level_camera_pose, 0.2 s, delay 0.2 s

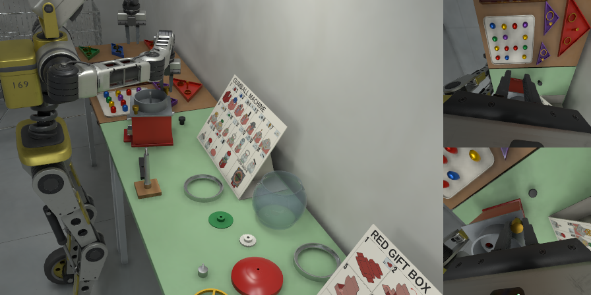R -176 844 1720, 0 100 0, 100 0 10, 23. L -330 718 1897, 0 100 0, 99 0 13, 26. Base. Camera 1024, 3 54 84, 100 -5 0
R456711680500600500600500510023 L418679724500600500599500513026 B500500500

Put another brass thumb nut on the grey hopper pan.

R456713680500600500600500510000
